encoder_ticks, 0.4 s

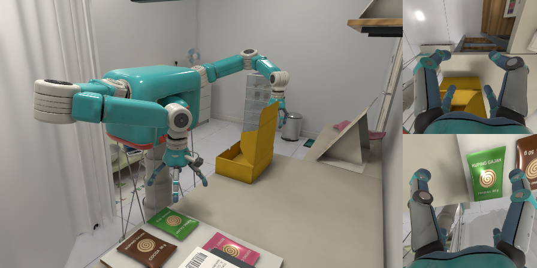R joints 78 82 -78 124 -87 78 24, 380 -321 912, 0 0 -100, -83 -56 0, 126, tips 0 -83 117, 83 0 117, 0 83 117, -83 0 117. L joints 97 80 -97 106 -77 74 87, 454 356 950, 2 0 -100, 71 71 2, 89, tips 0 51 123, 51 0 123, 0 -51 123, -51 0 123. Torso joints 404. Base. Camera 804 -855 1327, -51 79 -34, 84 55 2
2935,2985,1162,3461,1062,2935,2323,126,0,-83,117,83,0,117,0,83,117,-83,0,117,3153,2955,947,3256,1175,2895,3041,89,0,51,123,51,0,123,0,-51,123,-51,0,123,404,0,0,2048

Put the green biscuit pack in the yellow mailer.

2889,3079,1162,3467,1064,2902,2159,126,0,-83,117,83,0,116,0,83,117,-83,0,117,3153,2955,946,3255,1175,2895,3041,89,0,51,123,51,0,124,0,-51,124,-52,0,123,404,0,0,2048
